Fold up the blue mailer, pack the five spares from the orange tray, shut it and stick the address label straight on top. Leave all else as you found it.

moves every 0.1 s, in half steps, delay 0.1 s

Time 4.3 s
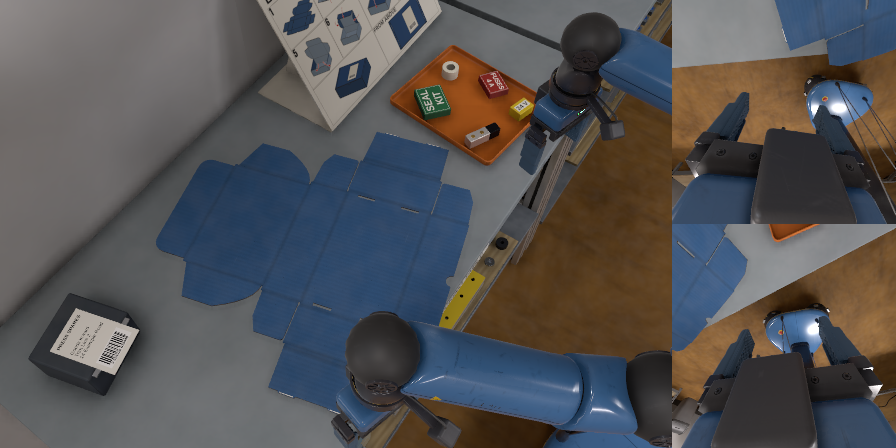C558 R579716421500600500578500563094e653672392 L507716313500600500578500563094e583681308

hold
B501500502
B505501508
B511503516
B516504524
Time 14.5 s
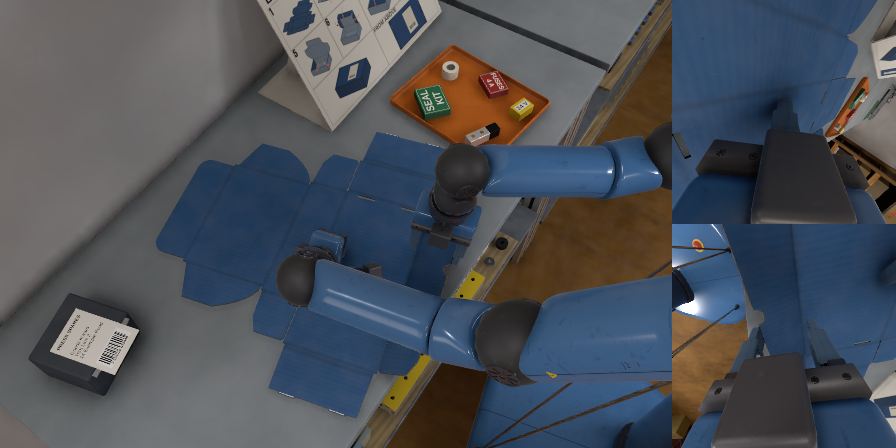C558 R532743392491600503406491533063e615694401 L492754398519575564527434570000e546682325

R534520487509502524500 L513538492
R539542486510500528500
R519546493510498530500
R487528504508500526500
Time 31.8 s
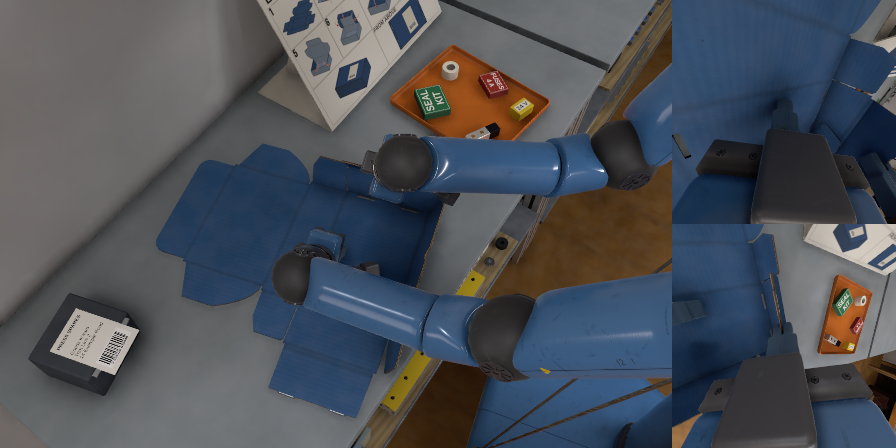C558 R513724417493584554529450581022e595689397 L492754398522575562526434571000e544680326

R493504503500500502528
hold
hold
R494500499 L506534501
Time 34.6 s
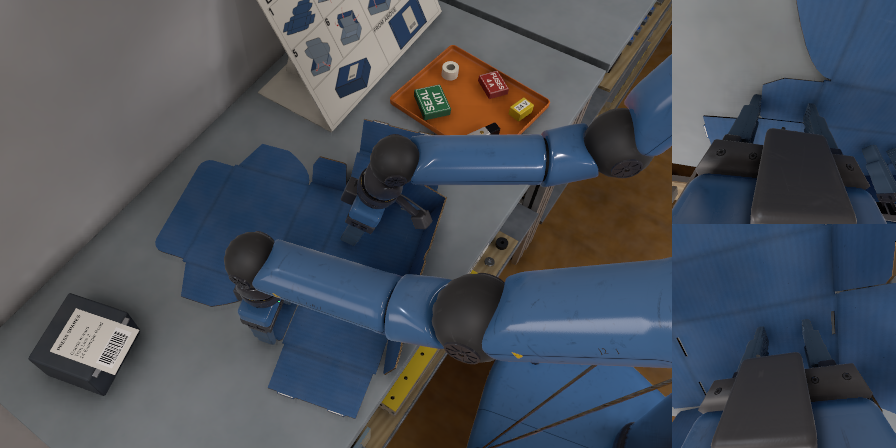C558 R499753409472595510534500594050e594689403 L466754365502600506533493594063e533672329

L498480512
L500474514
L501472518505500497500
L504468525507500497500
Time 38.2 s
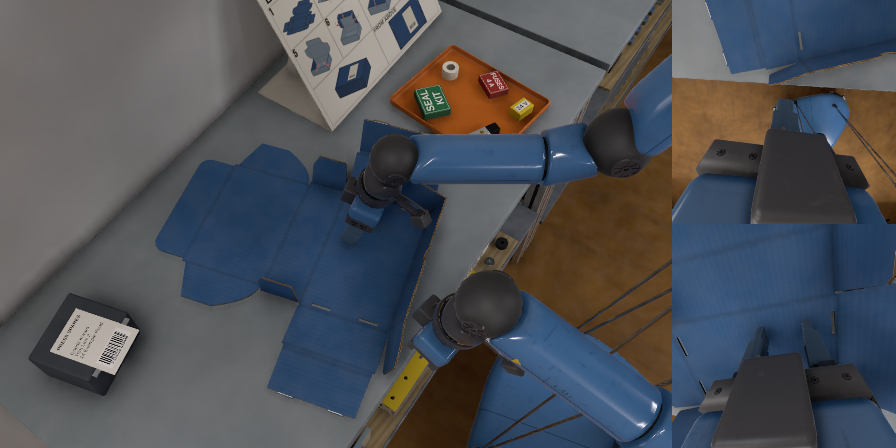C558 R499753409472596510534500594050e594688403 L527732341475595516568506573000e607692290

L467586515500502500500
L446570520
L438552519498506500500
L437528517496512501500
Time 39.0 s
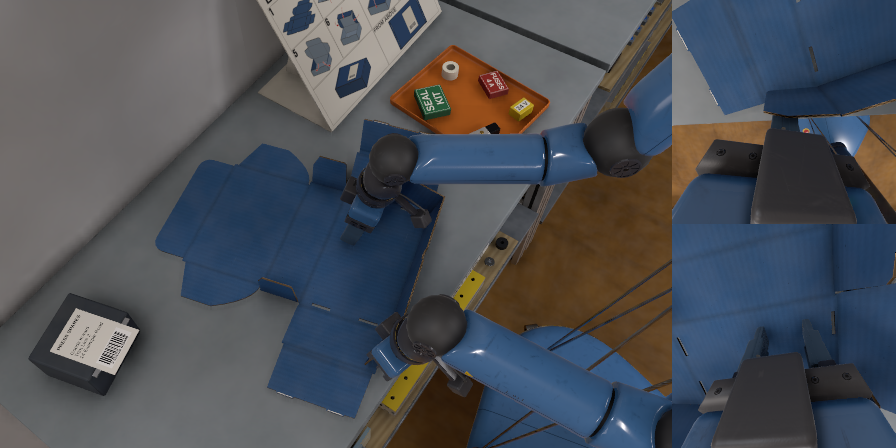C558 R499753409472596510534500594050e594688403 L508749347476595518580509560000e590695301

L463490573503536496500
L486494581505536497500
L510500580505536497500
L534506570505538497500
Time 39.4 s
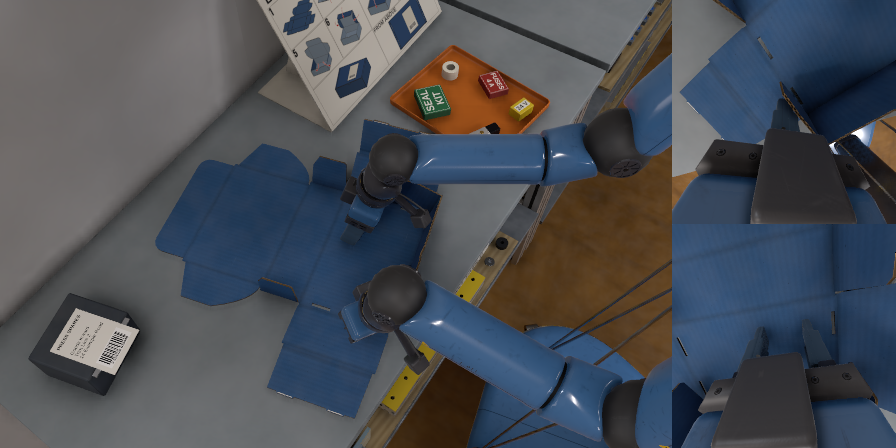C558 R499753409472596510534500594050e594688403 L503747363483595525593507536000e580695308

L552512554506538499500
L547514535506528499500
L520510517504512499500
hold
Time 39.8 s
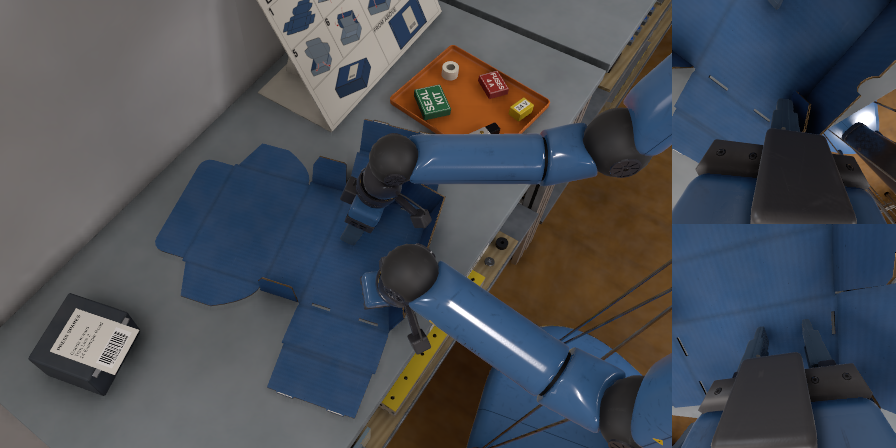C558 R499753409472596510534500594050e594688403 L513748373490594532599506513000e582695307

hold
hold
hold
L493506503
L489508504
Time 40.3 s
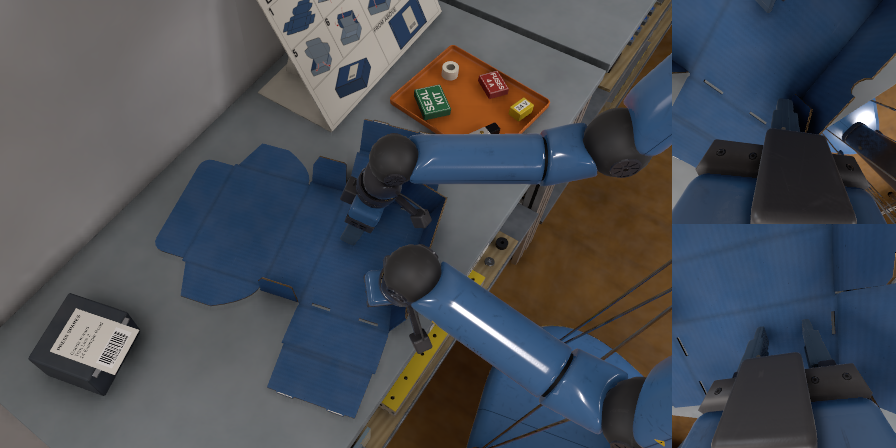C558 R499753409472596510534500594050e594688403 L513748373490594532599506513000e582695307

hold
L491506505
hold
hold
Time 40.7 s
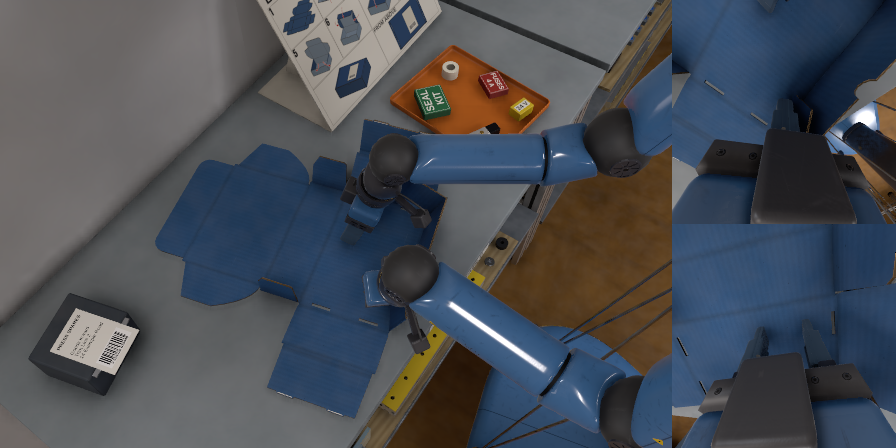C558 R499753409472596510534500594050e594688403 L513749373490594532599506513000e581695307

L489462506492510497500
L483420508487518494500
L467412505483522493500
L449424502481524493500
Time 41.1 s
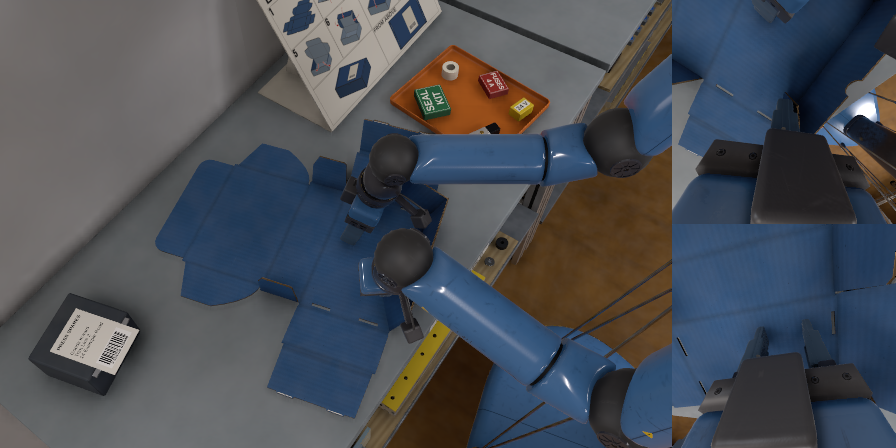C558 R499753409472596510534500594050e594688403 L511737373495596527600504504000e574694313

L426444497483522493500
L406466492483522493540
L397486497483522493540
L396498505483522493540
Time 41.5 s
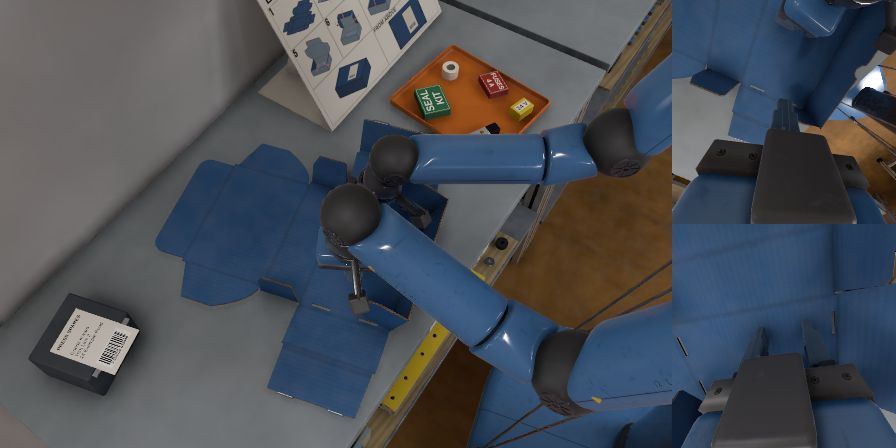C558 R499753409472596510534500594050e594688403 L494726372503599514599499486000e554686323

L399510513485520494540
L404520520484518496540
L420530518486516498540
L437540517490514499540
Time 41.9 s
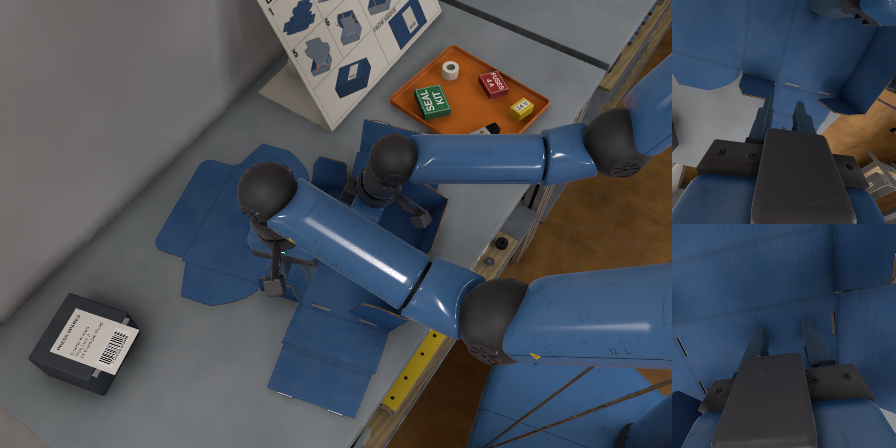C558 R499753409472596510534500594050e594688403 L474728374509600501596492472045e535671334

L452548513494510499540
L474562508496506499528
L498574502
L514554498
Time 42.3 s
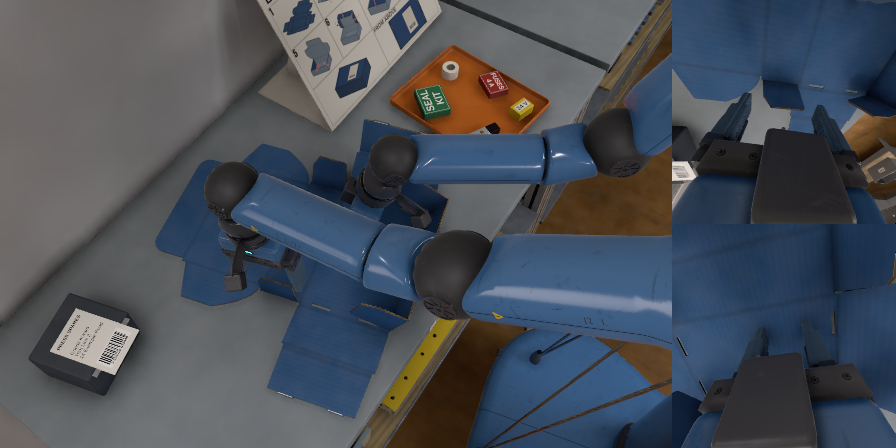C558 R499753409472596510534500594050e594688403 L467739375511599496593489466094e527661338

L521524495
L517502496
L510492498
L510490498
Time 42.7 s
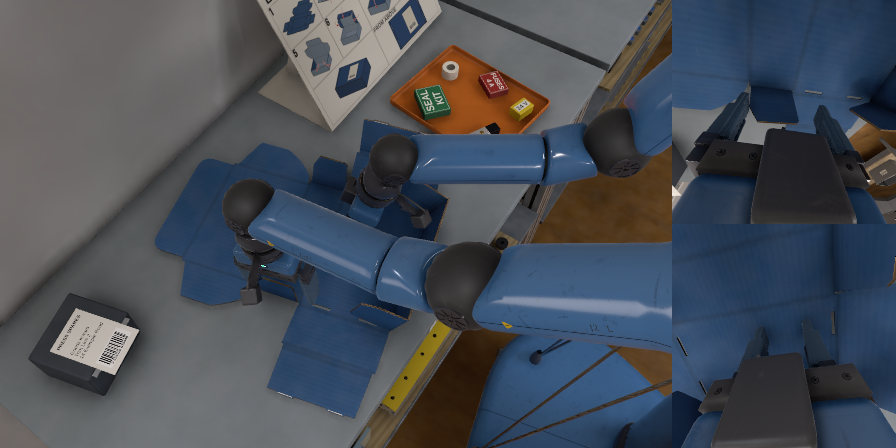C558 R499753409472596510534500594050e594688403 L472742373509600497593490466094e533669335

L515490496
L527486492
L538482488
L549486483
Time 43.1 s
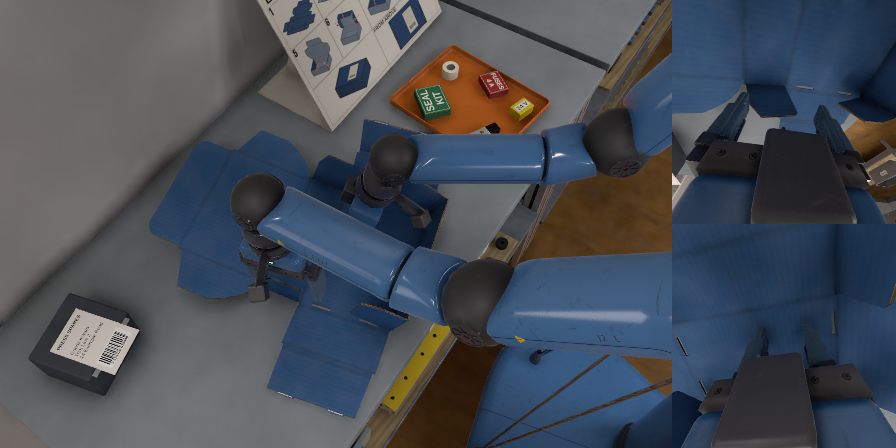C558 R499753409473596510534500594050e594688403 L476737372508600497594492466094e540676332

L551494481
L551504481
L547510483
L543514484
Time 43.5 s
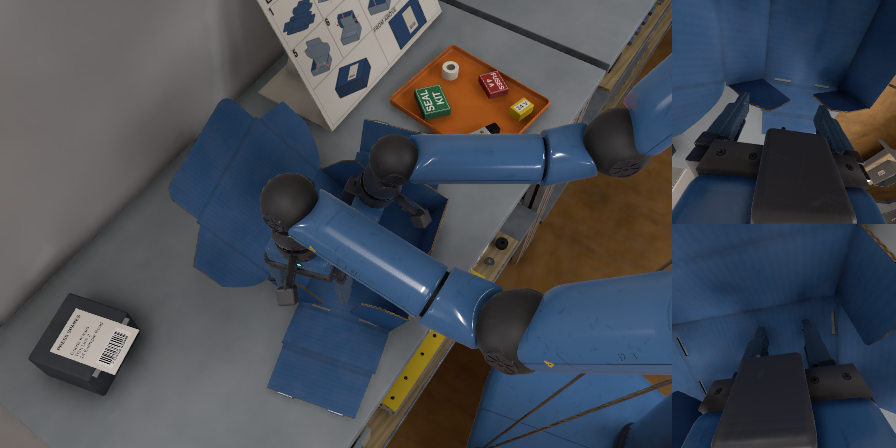C558 R499753409472596510534500594050e594688403 L487733368507600498594493466094e550683327

L538516488
L523520493498500498500
L508522499500500502500
L502524500502500502500
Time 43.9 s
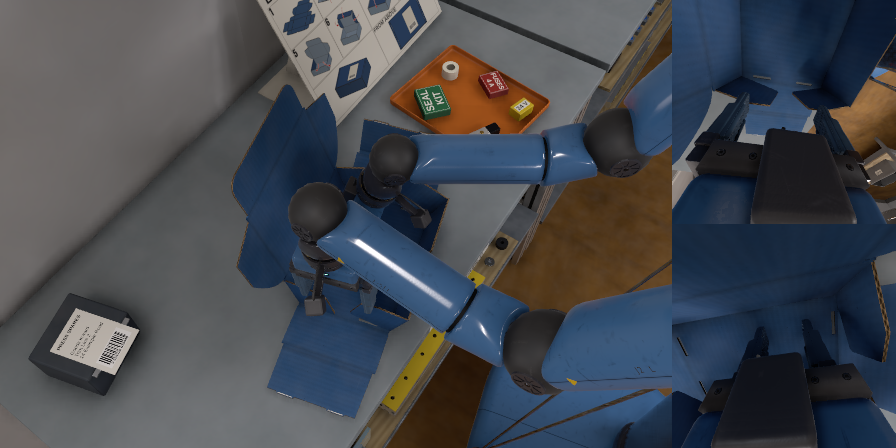C558 R499753409472596510534500594050e594688403 L494735365506600498594494466094e556687323

L502526500502500502500
L500526500
L502526500498500498473
hold
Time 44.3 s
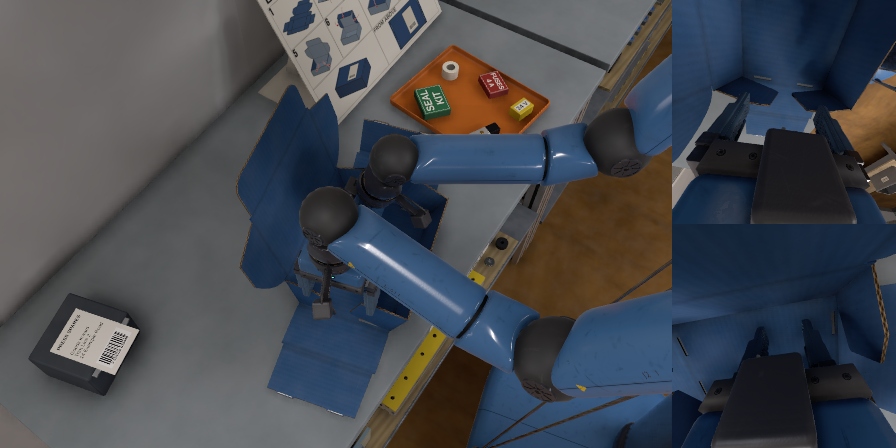C558 R499753409472596510534500594050e594688403 L494735365503600499594497466094e557687323

hold
L500526500
hold
hold
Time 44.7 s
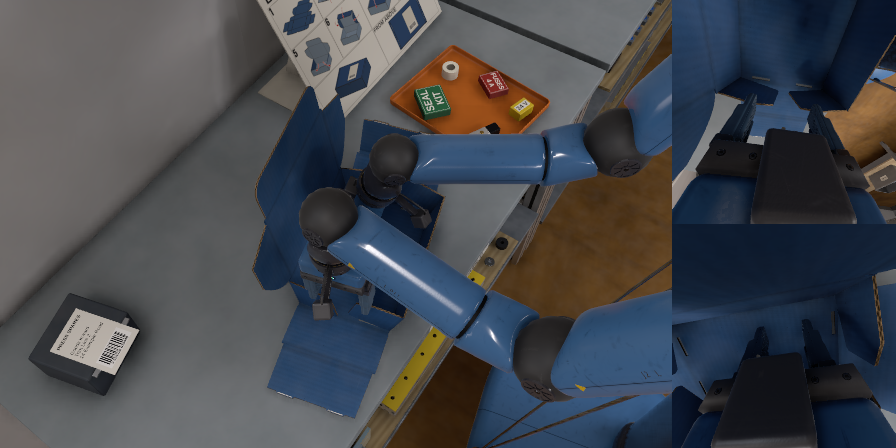C558 R499753409472596510534500594050e594688403 L494736365504600499594496466066e557688323

hold
L496520501500500502500
L496524501501500506500
L498524502501500504500
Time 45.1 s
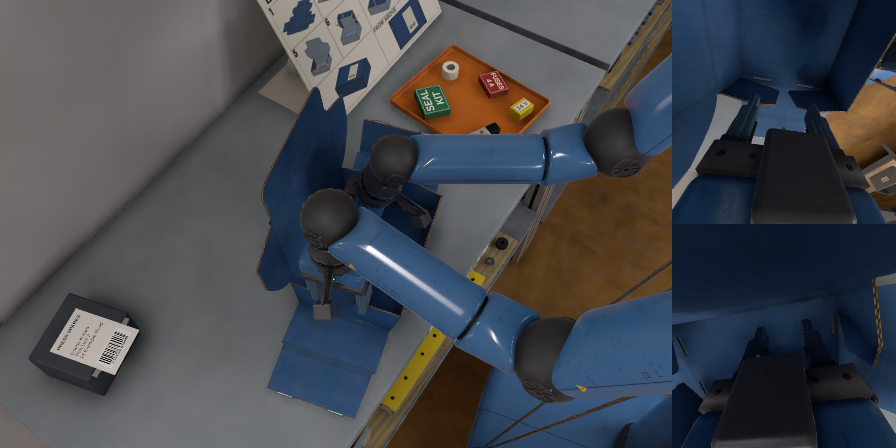C558 R499753409472596510534500594050e594688403 L494736365500600500594500466066e558688322

hold
hold
R497518506 L500524500498500498486
R498496502 L500526500
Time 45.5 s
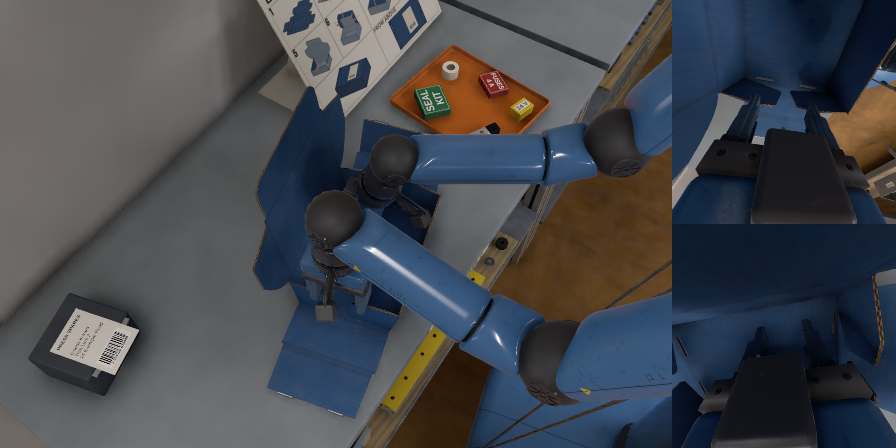C558 R499753409472596510534500594050e594689403 L494736365499600501594501466066e559688322

R509458497
R522418491502500500500
R530402488502500498500 L502518500500500498500
R531402493503500496500 L502518500500500498487
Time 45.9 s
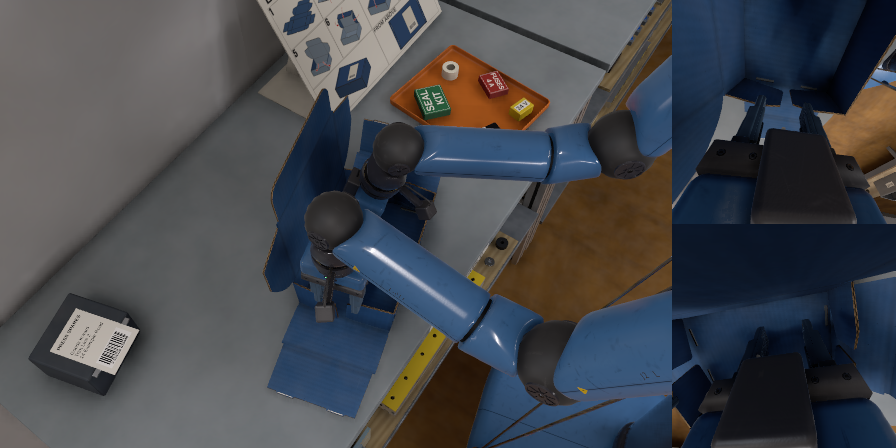C558 R502741408473596510533499594050e599690402 L493737366499600500594501466051e560689321

R531408511 L502522500
R533414533503500496500 L502520500
R536430556
R537448574503502496500
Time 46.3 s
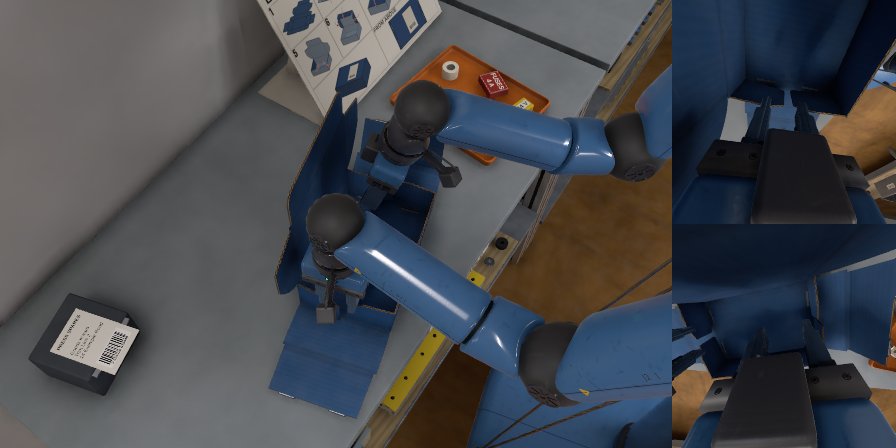C558 R510720412474596512533498594050e601691404 L494738366499600501594502466037e560689321

R535472588503502496500
R534492598503500496500
R535502600503500496500
R536504598503502496500
